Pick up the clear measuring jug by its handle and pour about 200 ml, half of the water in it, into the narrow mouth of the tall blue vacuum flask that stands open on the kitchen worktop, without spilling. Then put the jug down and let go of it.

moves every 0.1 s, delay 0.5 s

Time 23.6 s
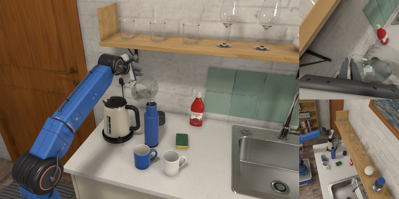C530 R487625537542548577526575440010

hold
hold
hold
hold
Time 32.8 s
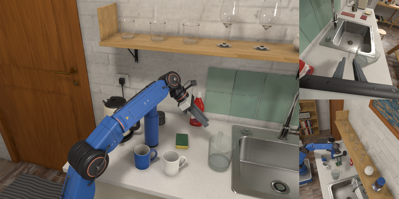C530 R568670482567572483479496402029

hold
hold
hold
hold
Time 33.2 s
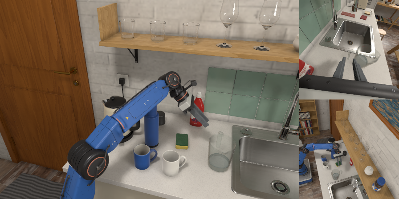C530 R568670482567572483479496402029

done
